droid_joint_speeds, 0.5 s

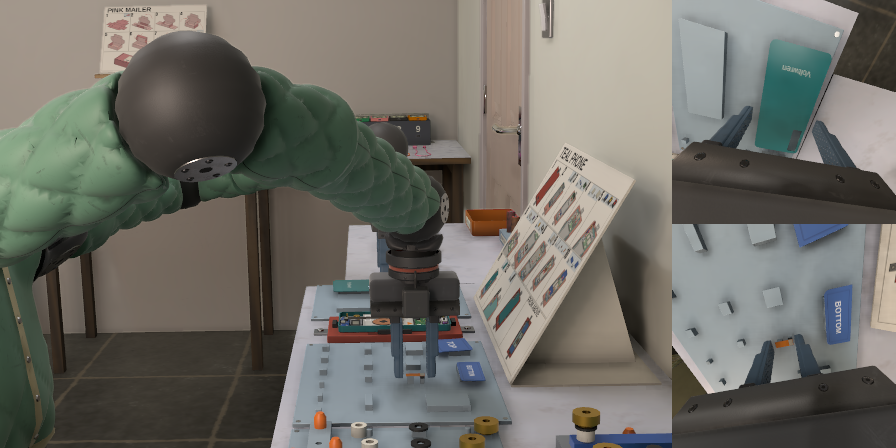R joints 116 13 -112 104 -68 70 -21, 670 133 848, 0 0 -100, 98 21 0, 30. L joints 129 93 -118 119 93 -100 41, 548 596 867, 0 0 -100, -23 97 0, 84. Torso joints 448. Camera 857 -1072 1269, -23 96 -19, 97 23 -3

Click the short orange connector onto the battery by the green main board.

[0.01, 0.00, 0.02, -0.01, 0.02, 0.02, 0.00, 0.81, 0.00, 0.00, 0.00, 0.00, 0.00, 0.00, 0.00, 0.24, 0.000]
